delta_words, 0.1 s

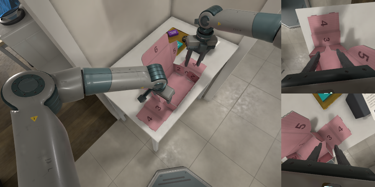R 222 631 514, -8 99 -6, 100 8 1, 54. L 45 651 326, 14 97 18, -77 0 64, 72. Base. Camera 1539, -9 88 47, 99 10 0

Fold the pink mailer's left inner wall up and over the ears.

R left 13 near 2 tipnear 5 cw 22 open 17 L down 9 near 1 tipaway 0 open 1 B500500500
